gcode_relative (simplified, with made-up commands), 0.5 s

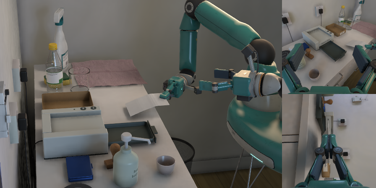R 372 -320 53, 76 65 -1, 1 0 100, 0. L 428 62 297, 60 -79 -15, -80 -61 -2, 96. Camera 1052 1075 804, -35 -83 -43, -93 37 4

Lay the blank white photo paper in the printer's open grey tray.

T1 G91 G1 X70.9 Y84.0 Z35.5 A0.4 B4.2 C0.1 S0.0
